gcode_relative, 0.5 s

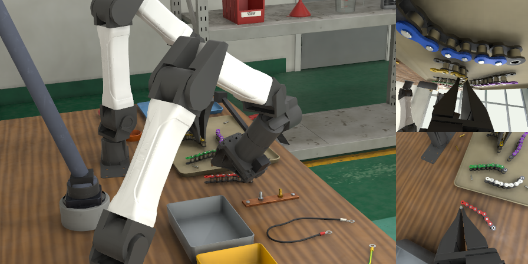R 282 101 864, -38 49 -79, 78 62 0, 3. L 279 349 823, 21 -65 -73, 95 31 0, 11. Camera 98 -1217 1422, 10 93 -35, 99 -12 -3

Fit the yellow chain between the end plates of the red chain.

T1 G91 G1 X0.0 Y0.0 Z0.0 A0.0 B0.0 C0.0 S0.0
T2 G91 G1 X23.3 Y-25.1 Z31.5 A1.4 B-0.6 C6.7 S5.9
